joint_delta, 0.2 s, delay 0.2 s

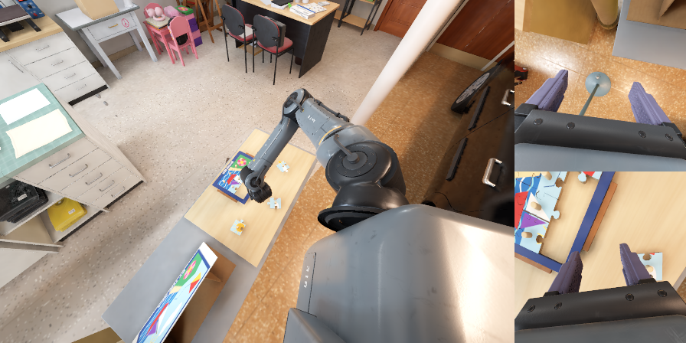R joints 49 62 -102 115 -63 -56 31, 267 -380 82, 13 -35 -93, -94 -35 0, 58. L joints -27 -8 25 138 38 -97 102, 245 422 212, 23 12 -96, -25 -95 -18, 94. Torso joints 648. Base. Head -73 61. Camera 179 -62 903, 14 -46 -88, -96 -29 0

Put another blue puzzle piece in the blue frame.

R482576338572886415121500 L499502499501499500502500 B500500500
